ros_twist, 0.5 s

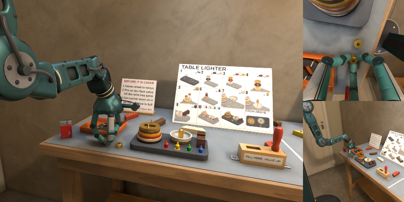R 463 50 21, -6 1 -100, -98 21 6, 17, tips 0 -17 152, 14 8 152, -15 9 152. Base. Camera -19 -307 300, 90 37 -24, 39 -92 4

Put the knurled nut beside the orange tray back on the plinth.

twist: {linear: {x: 0.049, y: -0.063, z: 0.131}, angular: {x: 0.00, y: 0.01, z: -0.17}}
gripper: {position: 0.003}
thumb: {thumb_x: 0.000, thumb_y: 0.000, thumb_z: 0.000}
index: {index_x: 0.000, index_y: 0.000, index_z: 0.000}
middle: {middle_x: 0.000, middle_y: 0.000, middle_z: 0.000}
cmd_vel: {linear: {x: 0.000, y: 0.000}, angular: {z: 0.000}}
